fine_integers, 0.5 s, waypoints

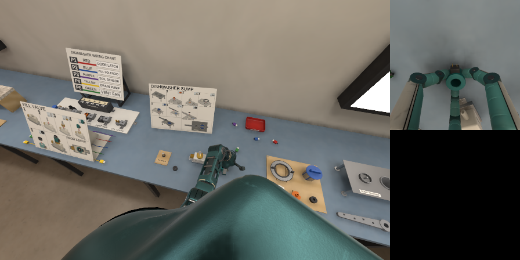R 192 -434 843, -1 0 -100, 47 88 0, 30, tips 0 -22 152, 21 12 152, -21 12 152. Base. Head -49 54. Camera 78 -55 1718, 38 -44 -81, -75 -66 0
19220,-43420,84343,-7571,-30424,-12,3024,0,-2184,15191,2081,1202,15168,-2113,1220,15171,0,0,0,-8490,9511

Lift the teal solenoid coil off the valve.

19207,-43439,84267,-7932,-30336,-8,3590,0,-2528,15238,2367,1380,15206,-2389,1393,15203,-14,1,1,-8482,9510
